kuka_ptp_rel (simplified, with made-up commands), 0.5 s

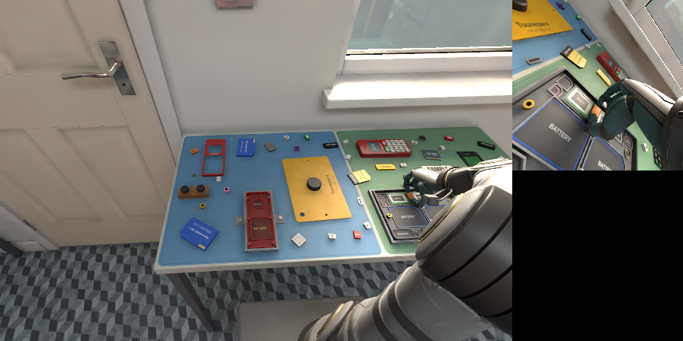R joints 50 4 -2 118 44 44 -81, 368 -250 815, 0 1 -100, 100 0 0, 9, tips 15 23 91, 15 53 92, 6 37 53. Torso joints 355. Base. Head -3 48. Camera 18 154 1326, 67 -4 -74, -5 -100 0

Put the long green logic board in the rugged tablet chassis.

PTP_REL {A1 -0.21, A2 -0.66, A3 0.14, A4 0.85, A5 0.05, A6 -0.36, A7 0.13}
GRIP(0.0)
